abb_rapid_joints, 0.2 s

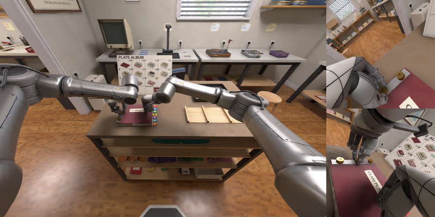R joints 72 31 -64 86 -118 51 -146, 634 108 43, 0 19 -98, 76 63 12, 0, tips 22 48 87, 18 54 135, 7 47 80, -11 44 72. L joints 86 54 -92 112 75 -104 158, 629 260 51, 1 -1 -100, -13 -99 1, 14, tips 16 -35 134, 26 -65 135, 7 -65 136, -11 -43 71. Torso joints 691. Base. Head 0 42. Camera 139 0 517, 74 0 -67, 0 -100 0
T_ROB_R: MoveAbsJ [72.3,31.2,-64.3,86.4,-118.4,51.2,-145.7], vmax, fine, tool0;
T_ROB_R: g_MoveTo 0.0;
T_ROB_R: Set_thumb [22.5,47.8,86.8];
T_ROB_R: Set_index [18.2,53.9,135.1];
T_ROB_R: Set_middle [6.8,47.0,80.5];
T_ROB_R: Set_ring [-10.7,43.6,71.6];
T_ROB_L: MoveAbsJ [85.6,53.9,-92.1,111.5,75.1,-104.0,157.6], vmax, fine, tool0;
T_ROB_L: g_MoveTo 14.2;
T_ROB_L: Set_thumb [15.9,-34.8,134.4];
T_ROB_L: Set_index [26.2,-65.4,135.5];
T_ROB_L: Set_middle [6.6,-65.2,136.0];
T_ROB_L: Set_ring [-10.6,-43.3,71.2];
Set_torso [691.2];
Set_base [0.0,0.0,0.0];
Set_head [0.0,41.9];

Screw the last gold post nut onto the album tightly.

T_ROB_R: MoveAbsJ [71.9,30.9,-64.6,85.8,-118.4,51.0,-146.1], vmax, fine, tool0;
T_ROB_R: Set_thumb [22.1,47.5,87.4];
T_ROB_R: Set_index [16.2,65.1,137.2];
T_ROB_R: Set_middle [6.3,46.8,79.8];
T_ROB_R: Set_ring [-10.7,43.5,71.6];
T_ROB_L: MoveAbsJ [85.7,53.7,-92.2,111.3,75.2,-104.2,157.2], vmax, fine, tool0;
T_ROB_L: g_MoveTo 0.0;
T_ROB_L: Set_thumb [15.9,-38.8,133.4];
T_ROB_L: Set_index [25.2,-59.4,134.5];
T_ROB_L: Set_middle [6.6,-62.2,134.0];
T_ROB_L: Set_ring [-10.6,-43.3,70.2];
Set_head [0.2,42.0];
